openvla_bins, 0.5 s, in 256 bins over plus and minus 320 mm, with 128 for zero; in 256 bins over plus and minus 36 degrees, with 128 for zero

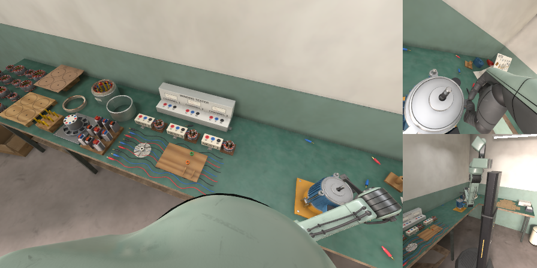R 614 279 714, 4 57 82, 96 -24 12, 0, tips 20 43 129, 25 67 131, 8 54 76, -13 52 67. Base. Head 19 54. Camera 923, 0 -58 -81

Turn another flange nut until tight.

129 130 124 128 128 128 18 128 126 128 128 131 128 128 128 130 128 127 130 128 128 128 128 128
